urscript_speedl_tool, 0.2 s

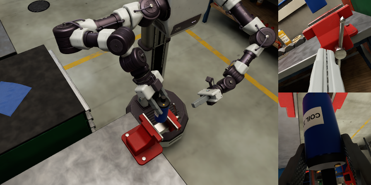R 101 715 476, 52 79 -32, 53 -1 85, 53. L 251 852 572, -82 0 -57, -40 71 58, 0. Camera 950, 1 79 61, 100 -1 0

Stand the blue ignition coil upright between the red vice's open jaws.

speedl(in_tool([0.030, 0.000, 0.040, 0.00, 0.00, 0.00]), a=5) # right
rq_move(148) # right
speedl(in_tool([0.000, 0.000, 0.000, 0.00, 0.00, 0.00]), a=5) # left
rq_move(255) # left
